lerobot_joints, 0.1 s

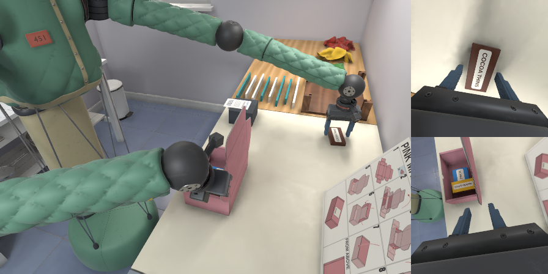R joints 69 36 -74 88 99 -71 -61, 847 -59 203, -9 53 -84, 96 26 6, 40. L joints 69 35 -78 32 81 -75 -69, 998 588 24, -1 0 -100, -91 -42 1, 73. Torso joints 783. Base. Camera 1113 -410 699, -50 62 -61, 80 59 -6
{"right_j1.pos": 69.0, "right_j2.pos": 35.9, "right_j3.pos": -74.3, "right_j4.pos": 88.3, "right_j5.pos": 98.6, "right_j6.pos": -71.4, "right_j7.pos": -60.5, "right_grip.pos": 36, "left_j1.pos": 69.4, "left_j2.pos": 34.6, "left_j3.pos": -78.3, "left_j4.pos": 31.6, "left_j5.pos": 81.3, "left_j6.pos": -75.2, "left_j7.pos": -68.7, "left_grip.pos": 66, "t1.pos": 783.1, "forward.pos": 0.0, "left.pos": 0.0, "turn_left.pos": 0.0}

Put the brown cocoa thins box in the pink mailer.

{"right_j1.pos": 69.0, "right_j2.pos": 35.9, "right_j3.pos": -74.3, "right_j4.pos": 88.3, "right_j5.pos": 98.6, "right_j6.pos": -71.4, "right_j7.pos": -60.5, "right_grip.pos": 36, "left_j1.pos": 68.9, "left_j2.pos": 34.2, "left_j3.pos": -78.1, "left_j4.pos": 30.8, "left_j5.pos": 81.1, "left_j6.pos": -74.6, "left_j7.pos": -69.0, "left_grip.pos": 65, "t1.pos": 783.1, "forward.pos": -0.1, "left.pos": 0.0, "turn_left.pos": 0.0}
